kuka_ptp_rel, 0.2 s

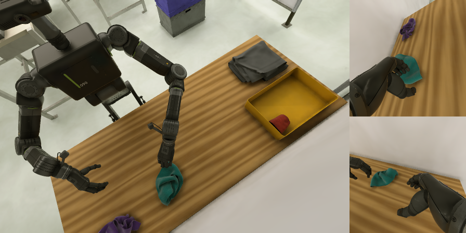R joints 25 48 -21 116 57 -65 47, 466 -194 1009, 0 54 -84, 100 0 0, 80, tips 15 -1 125, 21 94 125, 4 94 125, -12 95 122, -28 96 107. L joints 50 31 -53 83 66 -62 -18, 535 109 908, -1 0 -100, -58 81 1, 52, tips 15 -13 125, 21 -80 125, 4 -80 125, -13 -81 121, -28 -83 109. Torso joints 373. Base. Camera 761 164 1786, -41 11 -91, 52 84 -14

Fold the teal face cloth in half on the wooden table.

R: PTP_REL {A1 -11.91, A2 6.42, A3 8.90, A4 2.90, A5 9.87, A6 8.18, A7 -2.99}
R: GRIP(79.6)
L: PTP_REL {A1 -0.40, A2 -3.99, A3 -1.03, A4 -7.40, A5 1.61, A6 2.61, A7 -7.48}
L: GRIP(51.7)
